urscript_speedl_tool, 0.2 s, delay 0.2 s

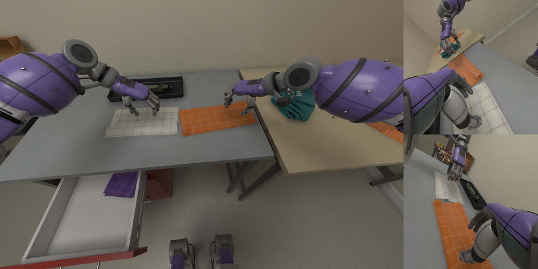R 128 359 372, -12 99 9, -82 -15 55, 50, tips 15 14 125, 21 79 126, 4 79 125, -13 80 122. L -213 368 360, 0 100 0, -100 0 -9, 50, tips 15 -15 124, 21 -80 125, 4 -80 125, -13 -80 122. Base. Head -5 55. Camera 1260, 0 82 57, 100 0 0

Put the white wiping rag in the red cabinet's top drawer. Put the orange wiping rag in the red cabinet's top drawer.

speedl(in_tool([-0.018, 0.065, 0.030, 0.12, 0.08, -0.60]), a=5) # right
rq_move(121) # right
set_thumb([0.000, 0.000, 0.000]) # right
set_index([0.000, 0.000, 0.000]) # right
set_middle([0.000, 0.000, 0.000]) # right
set_ring([0.000, 0.000, 0.000]) # right
speedl(in_tool([-0.039, 0.045, 0.018, 0.01, 0.01, 0.04]), a=5) # left
rq_move(121) # left
set_thumb([0.000, 0.000, 0.000]) # left
set_index([0.000, 0.000, 0.000]) # left
set_middle([0.000, 0.000, 0.000]) # left
set_ring([0.000, 0.000, 0.000]) # left
set_base([0.000, 0.000, 0.00])
set_head([0.00, 0.00])
